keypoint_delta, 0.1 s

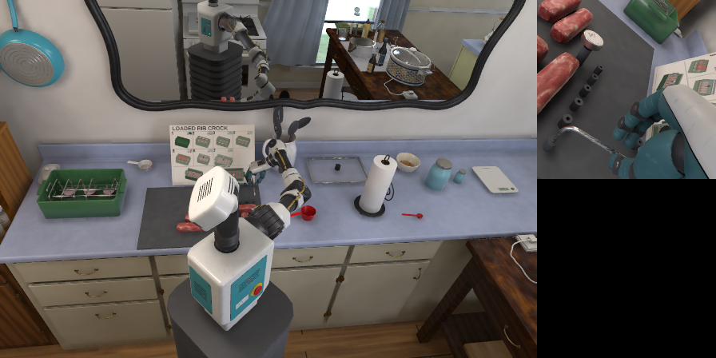R 18 1224 1338, -17 98 -2, -98 -17 -12, 13, tips 15 32 125, 24 61 126, 7 61 126, -10 40 66, -22 39 60. Base. Camera 1312, 5 66 75, 100 -7 0

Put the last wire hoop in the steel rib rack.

R500509500496500499505501500t500500500i500500500m500500500r500500500l500500499 B500500500
